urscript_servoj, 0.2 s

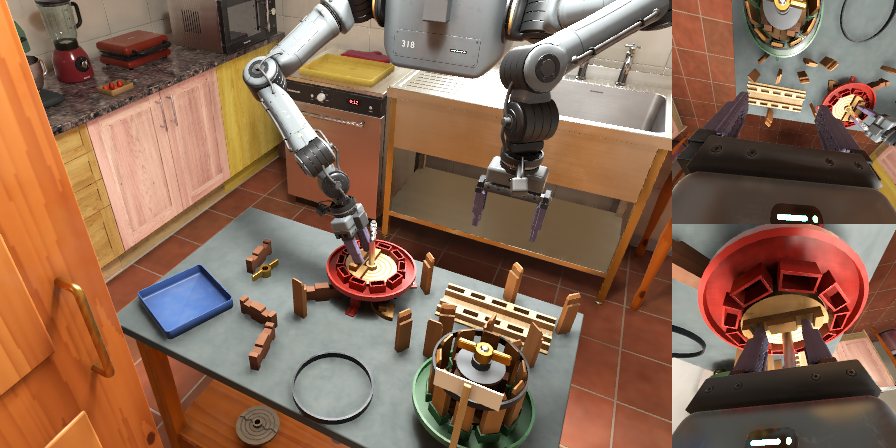R joints 56 30 -95 90 -46 -12 48, 409 -33 910, 0 42 -91, -100 0 1, 48. L joints 117 40 -129 92 -69 20 -42, 536 312 1195, 0 0 -100, 0 -100 0, 94. Torso joints 771. Base. Camera 1353 395 1731, -72 -39 -58, -47 88 0
servoj([0.9819, 0.5277, -1.6620, 1.5639, -0.7958, -0.2166, 0.8321]) # right
rq_move(125) # right
servoj([2.0486, 0.7041, -2.2511, 1.6019, -1.2067, 0.3460, -0.7339]) # left
rq_move(0) # left
set_torso([0.771])
set_base([0.000, 0.000, 0.0000])

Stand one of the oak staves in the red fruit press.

servoj([0.9909, 0.5499, -1.6548, 1.5980, -0.8110, -0.2204, 0.8448]) # right
servoj([2.0365, 0.6991, -2.2461, 1.5987, -1.2019, 0.3401, -0.7114]) # left
